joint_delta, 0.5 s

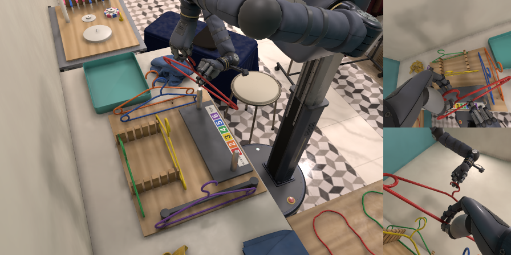R joints 38 48 -119 109 -94 -86 130, 372 -118 255, 84 39 -38, 34 16 93, 3, tips 15 37 124, 24 54 126, 7 55 125, -10 42 56, -22 42 51. L joints 111 2 -104 94 97 -82 114, 444 -86 446, -34 -16 -93, -84 -39 38, 23, tips 14 -28 124, 24 -66 125, 6 -66 125, -10 -40 62, -22 -40 55. Torso joints 922. Base. Camera 752 750 1111, -23 -59 -77, -93 37 0

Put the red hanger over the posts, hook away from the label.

R500496498506511499488497t502517494i497489495m499492496r500500500l501499501 L521508507486523490473501t500500500i499499500m501500500r500500503l501500503 B500500500
